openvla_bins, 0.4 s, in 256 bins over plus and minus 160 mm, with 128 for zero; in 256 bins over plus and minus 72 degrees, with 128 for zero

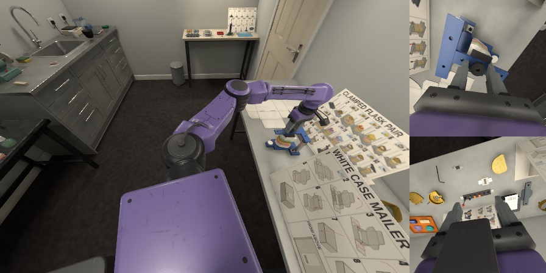R 445 484 25, 0 61 79, 2 -79 61, 73. L 441 -38 696, 0 62 79, -97 20 -16, 39. Base. Head 74 52. Camera 672, 0 -62 -79

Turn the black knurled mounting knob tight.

128 128 128 128 128 128 198 128 129 129 128 118 115 0 128 128 128 128 128
